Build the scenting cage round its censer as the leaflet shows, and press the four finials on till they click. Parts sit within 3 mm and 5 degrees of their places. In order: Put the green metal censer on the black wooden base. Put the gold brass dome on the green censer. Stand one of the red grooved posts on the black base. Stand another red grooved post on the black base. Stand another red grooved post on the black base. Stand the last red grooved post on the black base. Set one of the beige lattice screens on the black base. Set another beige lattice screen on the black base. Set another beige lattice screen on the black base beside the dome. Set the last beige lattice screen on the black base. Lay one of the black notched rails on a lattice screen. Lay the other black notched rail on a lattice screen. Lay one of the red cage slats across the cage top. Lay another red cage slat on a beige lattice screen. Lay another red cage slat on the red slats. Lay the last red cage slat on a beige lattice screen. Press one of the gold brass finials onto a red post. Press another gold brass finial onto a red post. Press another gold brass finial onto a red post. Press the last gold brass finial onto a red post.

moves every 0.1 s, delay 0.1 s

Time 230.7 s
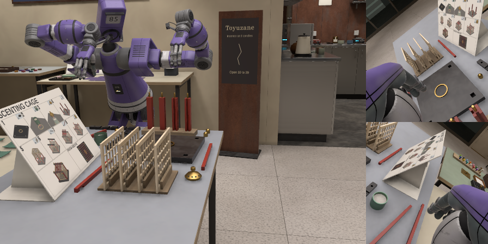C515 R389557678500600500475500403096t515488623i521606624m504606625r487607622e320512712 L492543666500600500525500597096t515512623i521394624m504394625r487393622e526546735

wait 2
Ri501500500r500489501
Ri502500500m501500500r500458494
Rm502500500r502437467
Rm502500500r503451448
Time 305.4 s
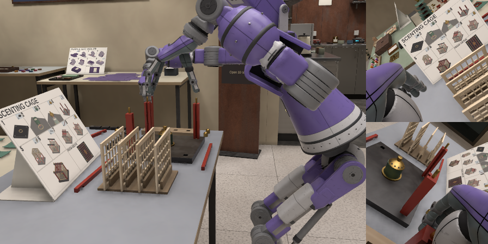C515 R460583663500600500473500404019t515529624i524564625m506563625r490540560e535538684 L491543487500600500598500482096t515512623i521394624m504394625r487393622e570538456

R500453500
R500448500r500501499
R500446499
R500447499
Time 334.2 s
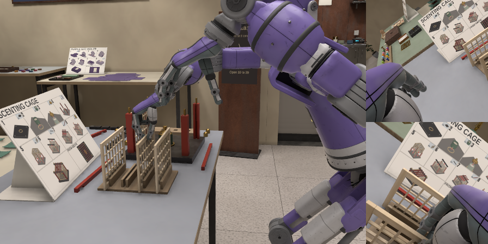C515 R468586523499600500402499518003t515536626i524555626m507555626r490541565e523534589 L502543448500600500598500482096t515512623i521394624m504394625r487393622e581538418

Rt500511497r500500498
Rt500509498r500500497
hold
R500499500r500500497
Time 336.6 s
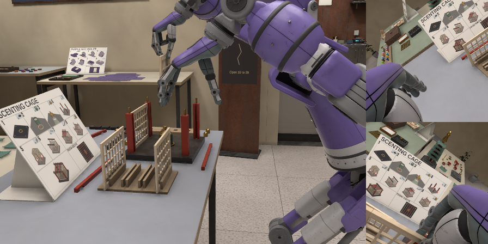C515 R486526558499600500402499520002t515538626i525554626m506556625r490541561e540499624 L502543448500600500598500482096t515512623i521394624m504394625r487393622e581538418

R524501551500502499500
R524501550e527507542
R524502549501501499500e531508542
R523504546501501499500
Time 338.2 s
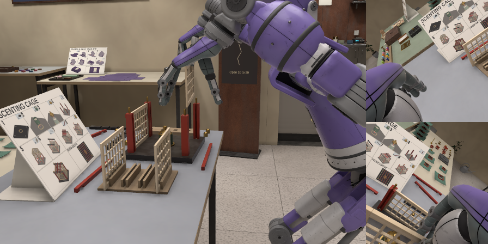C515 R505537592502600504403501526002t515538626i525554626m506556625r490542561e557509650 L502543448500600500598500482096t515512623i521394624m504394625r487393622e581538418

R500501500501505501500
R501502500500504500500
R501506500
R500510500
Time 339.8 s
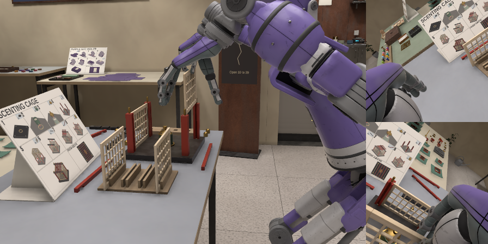C515 R505545592502600504405501532002t515538625i525554626m506556626r490542561e556511651 L502543448500600500598500482096t515512623i521394624m504394625r487393622e581538418

hold
hold
hold
R500501500500500501500
hold
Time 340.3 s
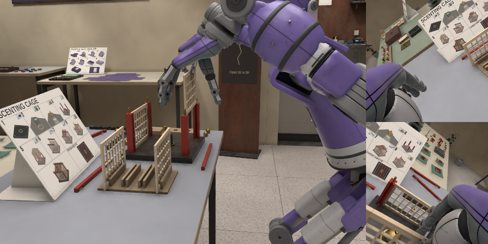C515 R504545591502600504405501532002t515538625i525554626m506556626r490542561e556511650 L502543448500600500598500482096t515512623i521394624m504394625r487393622e581538418

R500505500
R500507500
R500506500
R500503500
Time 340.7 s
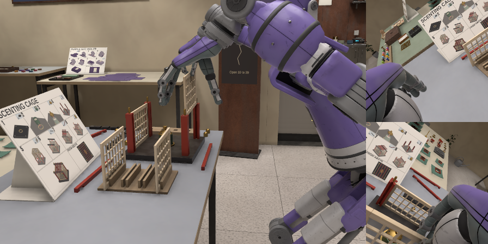C515 R504547591502600504405500532002t515538625i525554626m506556626r490542561e556512651 L502543448500600500598500482096t515512623i521394624m504394625r487393622e581538418

hold
hold
R501501503498500501500
R502504505497500501500
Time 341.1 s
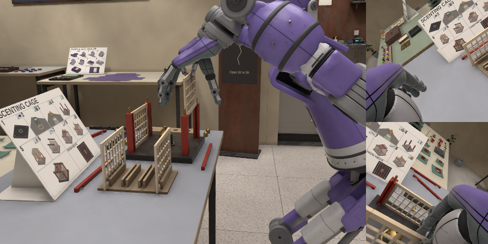C515 R504547591501600504405500532002t515538625i525554626m506556626r490542561e556512651 L502543448500600500598500482096t515512623i521394624m504394625r487393622e581538418

R502509506496500501500
R501514505497500501500
R500523503498500501500
R500530501
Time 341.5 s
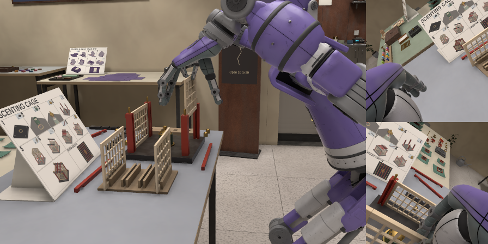C515 R505553594499600499405500532002t515538625i525554626m506556626r490542561e559517655 L502543448500600500598500482096t515512623i521394624m504394625r487393622e581538418

R500536500e500514503
R500536500
R501536500
R501536500
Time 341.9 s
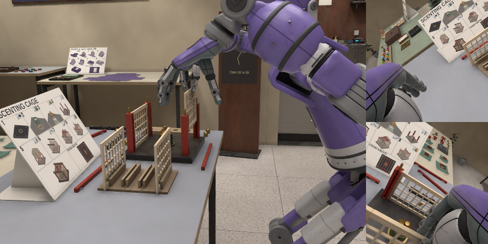C515 R505568594499600499405500532002t515538625i525554626m506556626r490542561e559523656 L502543448500600500598500482096t515512623i521394624m504394625r487393622e581538418

R500534500
R500531500
R500524500
R500515500
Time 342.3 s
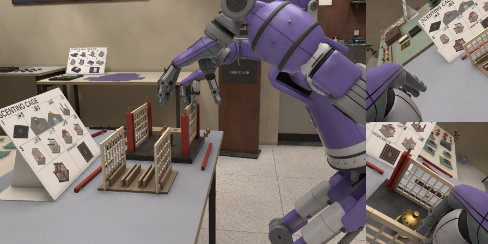C515 R505581594500600499405500532002t515538625i525554626m506556626r490542561e558530656 L502543448500600500598500482096t515512623i521394624m504394625r487393622e581538418

R500507500
hold
hold
Rt501506498i499497499
Rt500502500i500499500m500499500
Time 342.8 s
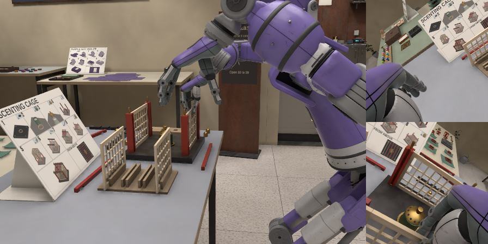C515 R505582594499600499405500532005t515536625i525555626m506557626r490542561e558531656 L502543448500600500598500482096t515512623i521394624m504394625r487393622e581538418

Rt500499500i500501500m500501500
Rt500499500i500501500m500502500
R500500500t500499500i500502500m500502500
Rt500498500i500503500m500503500
Rt500494500i500506500m500505500r500500501
Rt500490499i499510499m500510500r500499503
Rt500492499m500507500r500499504
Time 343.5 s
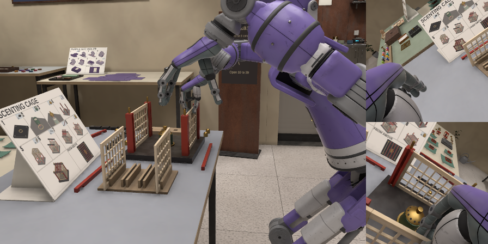C515 R505582594499600499405500532013t515533625i525560626m506562626r490541561e558531656 L502543448500600500598500482096t515512623i521394624m504394625r487393622e581538418

Rt500496499m500503500
Rr500500502
hold
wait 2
R500498500e500496500
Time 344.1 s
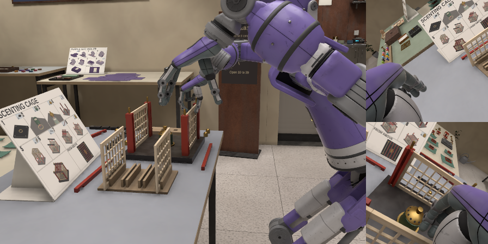C515 R505582593499600499405500532025t515527624i524567625m506567626r490541565e558531656 L502543448500600500598500482096t515512623i521394624m504394625r487393622e581538418

R500490500e500491499
R500480499
R498468496
R497460491
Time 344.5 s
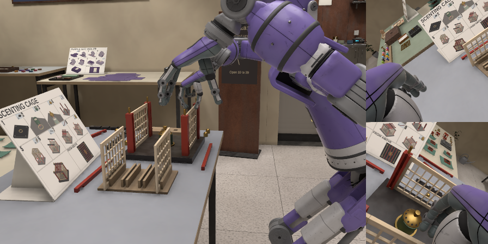C515 R505575593499600499405500532025t515527624i524567625m506567626r490541565e558527656 L502543448500600500598500482096t515512623i521394624m504394625r487393622e581538418

R494457481501499500500
R492461471501498499500e477475477
R488471461500497499500e472475468
R486480454500497500500
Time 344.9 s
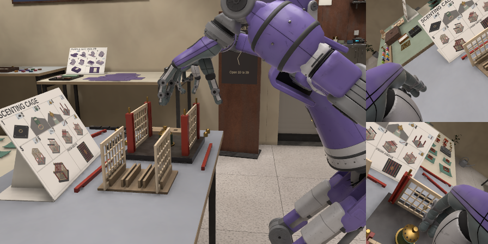C515 R500558580500600500404500529025t515527624i524567625m506567626r490541565e549517647 L502543448500600500598500482096t515512623i521394624m504394625r487393622e581538418

R485491449500497500500
R485497448500497500500
R484500447500497500500
R484500447500497501500e476495452
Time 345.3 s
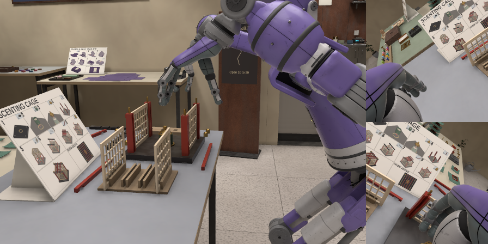C515 R494557559501600500403501525025t515527624i524567625m506567626r490541565e536514628 L502543448500600500598500482096t515512623i521394624m504394625r487393622e581538418

R484500448500497501500e481494452
R485500448499497501500e484497452
R485502448499497500500e487500453
R484505448499497500500
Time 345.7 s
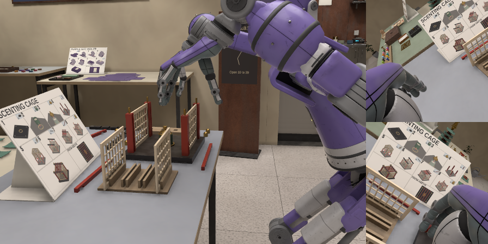C515 R488557540501600500402501522025t515527624i524567625m506567626r490541565e528512609 L502543448500600500598500482096t515512623i521394624m504394625r487393622e581538418

R485514452500497501500
R487525458
R491537469
R494543481499499501500e496520484
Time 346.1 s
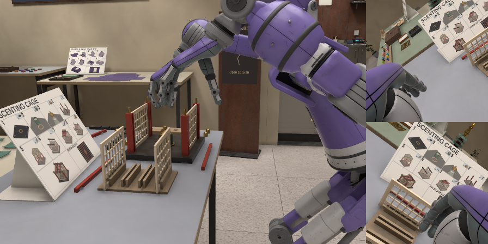C515 R482568522500600501402500519025t515527624i524567625m506567626r490541565e525518592 L502544448500600500598500482096t515512623i521394624m504394625r487393622e581538418

R497537492e496518494
R499526498e497520498
R500514500
R500505500
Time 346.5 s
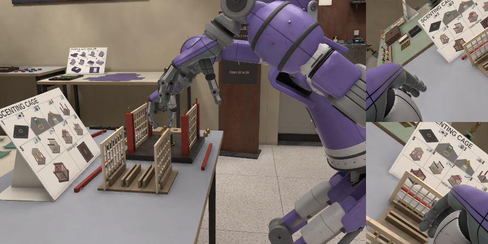C515 R481577521500600500402500518025t515527624i524567625m506567626r490541565e523525590 L502543448500600500598500482096t515512623i521394624m504394625r487393622e581538418

hold
hold
R500508501
R500517501e499514502
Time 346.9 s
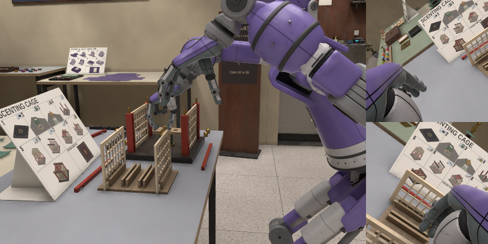C515 R481580521500600500402500518025t515527624i524567625m506567626r490541565e523526590 L502543448500600500598500482096t515512623i521394624m504394625r487393622e581538418

R500522501e498524500
R500519501t500503500i500498500m500497500
R500513501t500505500i500496500m500494500
R500505500i500496500
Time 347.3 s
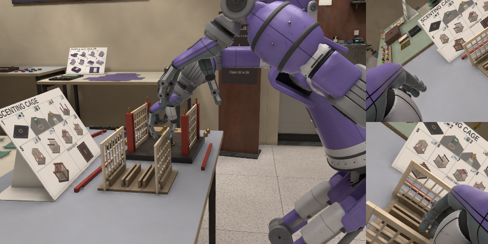C515 R481586521500600500402500518018t515531624i524564625m506562626r490541565e523533591 L502543448500600500598500482096t515512623i521394624m504394625r487393622e581538418

Rt500504500i500496500m500494500
R500501500t500504500i500496500m500494500
Rt500504500i500495500m500494500
Rt500504500i500495500m500494499
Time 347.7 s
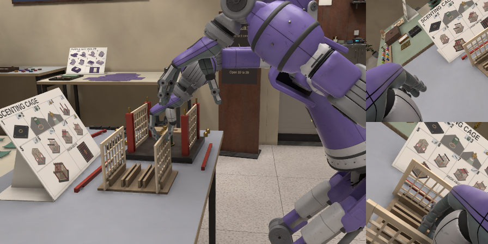C515 R481587521500600500402500518007t515535624i524559625m506555626r490541565e523533591 L502543448500600500598500482096t515512623i521394624m504394625r487393622e581538418

Rt500504500i500495500m500494499
Rt500499500i500495500m500499500
Ri500495500
Rt500504499i500499500m500498499
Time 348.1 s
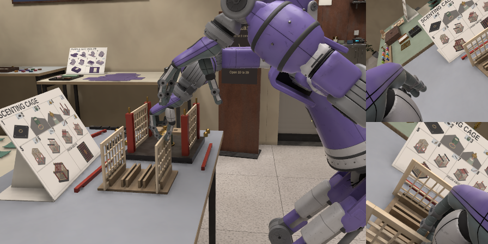C515 R481587521500600500402500518005t515534625i524553626m506554626r490541565e523533591 L502543448500600500598500482096t515512623i521394624m504394625r487393622e581538418

Rt501508498i499500499m500496498r500500499
Rr500500497
R500498500t500506499i499498499
R500490500t500505499r500500497
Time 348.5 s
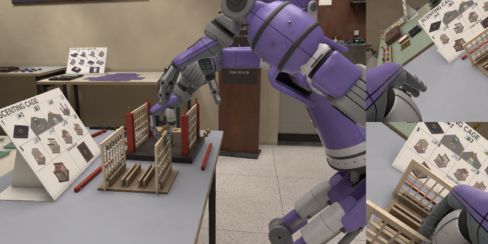C515 R481586521500600500402500518003t515536624i523554625m507554626r490541563e523533591 L502543448500600500598500482096t515512623i521394624m504394625r487393622e581538418

R500480500
R500471501500499500500
R499465503500497500500
R498463508500494500500
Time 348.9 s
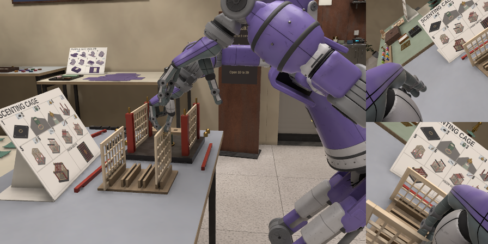C515 R481574522500600500401500516003t515536625i523554625m507553626r490541561e523528592 L502544448500600500598500482096t515512623i521394624m504394625r487393622e581538418

R497463513500489500500e503478522
R497467518500485500500e503481529
R496470522500482500500
R496473524500481499500
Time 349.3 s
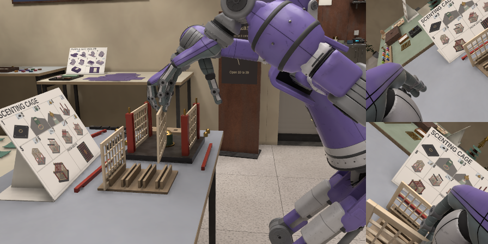C515 R480562528499600500400499497003t515536625i523554625m507553626r490541561e525521602 L502544448500600500598500482096t515512623i521394624m504394625r487393622e581538418

R496473524500480499500
R496474523500480500500
R495473523500480500500
R496474523500481500500
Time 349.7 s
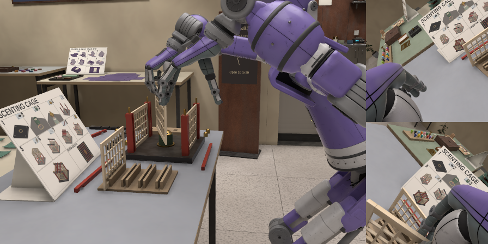C515 R478550539500600500406500466003t515536625i523554625m507553626r490541561e528520615 L502543448500600500598500482096t515512623i521394624m504394625r487393622e581538418

R495473524500481500500
R496474523500481500500
R496474523500480500500
R496474524500480500500i500499500r500501499
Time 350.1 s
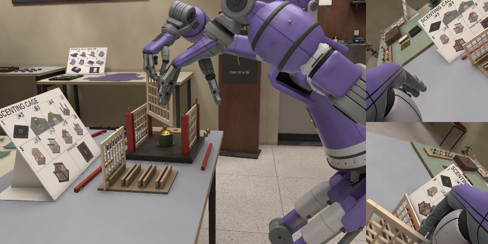C515 R477539549500600500419499441003t515536625i523554625m507553626r490541561e531519623 L502543448500600500598500482096t515512623i521394624m504394625r487393622e581538418

R495475524500481500500
R495475523501481500500
R495475523501481500500e503492502
R496475523500480500500e502489499
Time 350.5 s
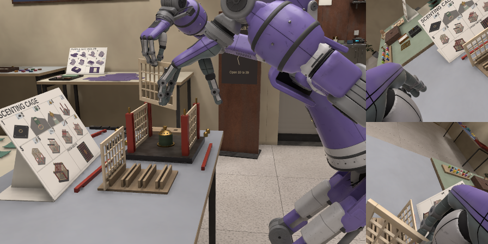C515 R475529558500600500438500422003t515536625i523555626m507553626r490542560e533517625 L502543448500600500598500482096t515512623i521394624m504394625r487393622e581538418

R496477523500480500500
R497482523501480500500
R497487522501481500500
R497499521501482500500
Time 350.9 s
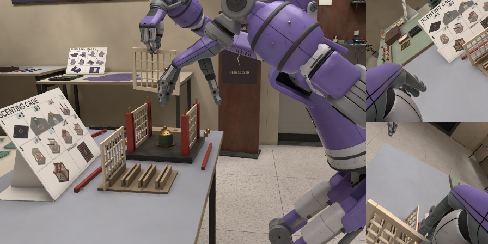C515 R474522567500600500458500409003t515536625i523555626m507553626r490542560e533514624 L502543448500600500598500482096t515512623i521394624m504394625r487393622e580538418

R498510518501484501500
R500524514502488502500
R501533509502492502500
R502533504502496501500
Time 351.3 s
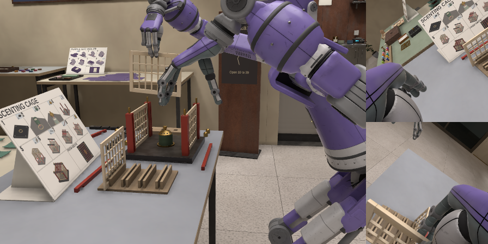C515 R474532573497600502476501403003t515536625i523555626m507553626r490542560e533520626 L502543448500600500598500482096t515512623i521394624m504394625r487393622e580538418

R502526501
R501514500
R500505500
hold
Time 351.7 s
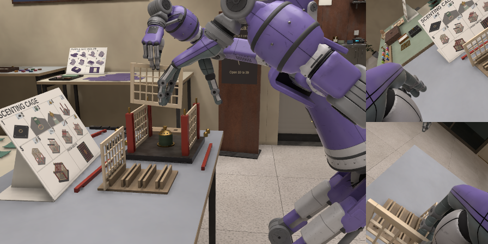C515 R475537573497600503476502403003t515536625i523555626m507553626r490542560e533524628 L502543448500600500598500482096t515512623i521394624m504394625r487393622e580538418

hold
R500500500500499500500
R500500500499497499500
R500501500498497499500
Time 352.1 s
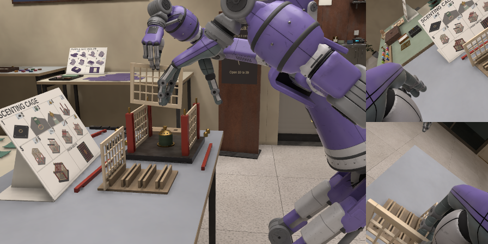C515 R475537573498600502479501402003t515536625i523555626m507553626r490542560e533525628 L502543448500600500598500482096t515512623i521394624m504394625r487393622e580538418

R500502501498497499500
R499501501498497499500
R499502501498497499500
R500506500499498499500e500500501
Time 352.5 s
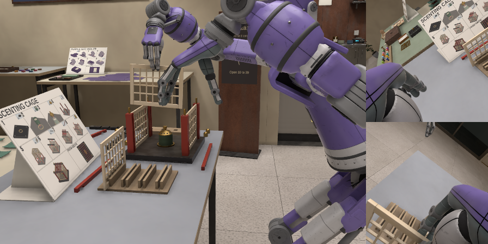C515 R475538573499600499483499402003t515536625i523555626m507553626r490542560e533526627 L502543448500600500598500482096t515512623i521394624m504394625r487393622e580538418

R500510500
R500511500
R499511501
R499507501
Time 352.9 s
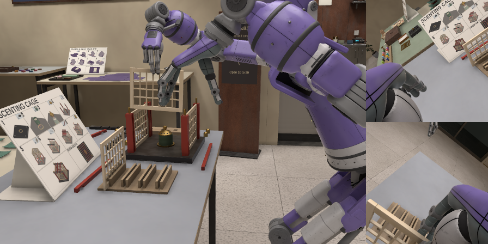C515 R475542573499600499483499401003t515536625i523555626m507553626r490542560e533527629 L502544448500600500598500482096t515512623i521394624m504394625r487393622e581538418

R499503500
hold
hold
Rt499505498i500498499
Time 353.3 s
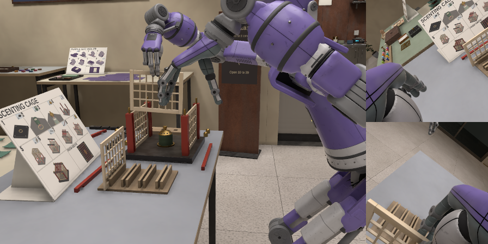C515 R474543573499600499483499401003t515536625i523555626m507553626r490542560e533528629 L502543448500600500598500482096t515512623i521394624m504394625r487393622e581538418

R499501500
R500504500
R500507500
R502506500501501500500
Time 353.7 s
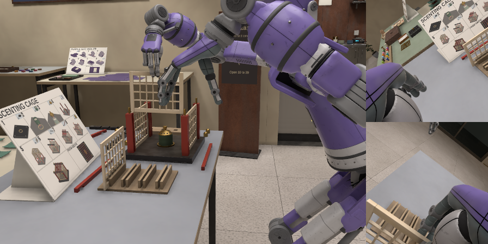C515 R474545573499600499483499401003t515536624i524554625m507553626r490542560e533529629 L502543448500600500598500482096t515512623i521394624m504394625r487393622e581538418

R503503499
R503500499
R502500500
hold
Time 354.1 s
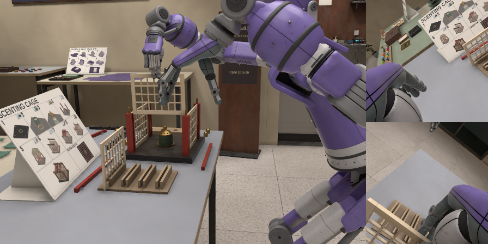C515 R475545573499600500482500402003t515536624i524554625m507553626r490542560e533529630 L502543448500600500598500482096t515512623i521394624m504394625r487393622e581538418

hold
R499497500499500501500
R498494500499501503500
R498493501499502504500
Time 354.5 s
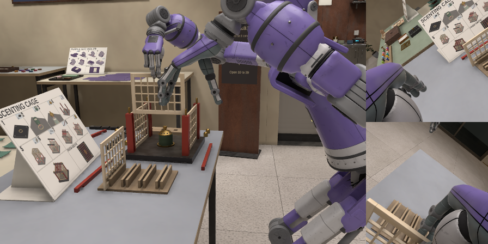C515 R475544573497600499481498402003t515536624i524554625m507553626r490542560e534529630 L502544448500600500598500482096t515512623i521394624m504394625r487393622e581538418

R499495501500502504500
hold
R500499500500500501500
hold
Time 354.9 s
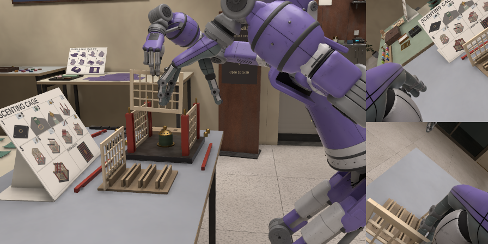C515 R474543573494600499480498402003t515536624i524554625m507553626r490542560e534529631 L502543448500600500598500482096t515512623i521394624m504394625r487393622e581538418

hold
R499500500
R499501500499500499500
hold
R500502500
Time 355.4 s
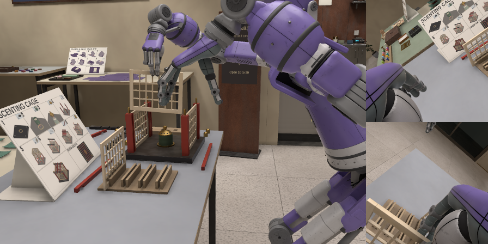C515 R474543573495600498480497402003t515536624i524554625m507553626r490542560e534529631 L502544448500600500598500482096t515512623i521394624m504394625r487393622e581538418

R500504500
R500507500
R502506499
R504503499
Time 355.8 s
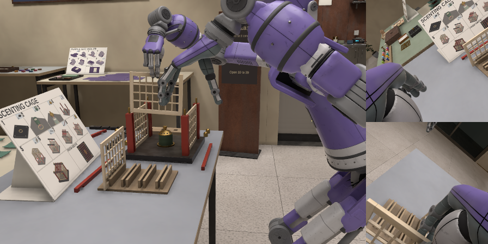C515 R474545573495600498480497402003t515536624i524554625m507553626r490542560e535531632 L502544448500600500598500482096t515512623i521394624m504394625r487393622e581538418

hold
hold
hold
hold
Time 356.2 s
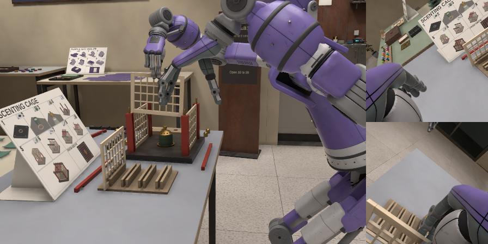C515 R475545573495600498480497402003t515536624i524554625m507553626r490542560e535531632 L502543448500600500598500482096t515512623i521394624m504394625r487393622e581538418

R500500500499501499500
R500504500
R500507501
R500507500
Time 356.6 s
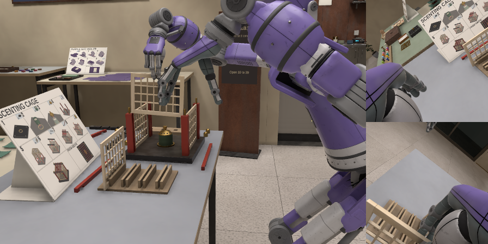C515 R475547573496600497479496402003t515536624i524554625m507553626r490542560e535532633 L502543448500600500598500482096t515512623i521394624m504394625r487393622e581538418

R500503500
hold
hold
R498501500500500498500
R495504501500500497500
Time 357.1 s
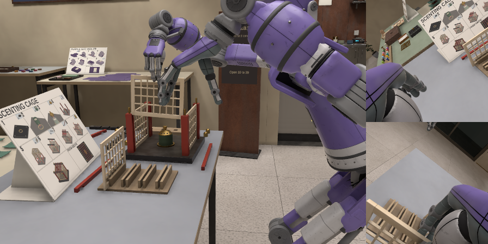C515 R475548573496600497479496402003t515536624i524554625m507553626r490542560e535532632 L502543448500600500598500482096t515512623i521394624m504394625r487393622e581538418

R494509501499499496500
R495514501
R497522501500500498500
R499530501e504515505
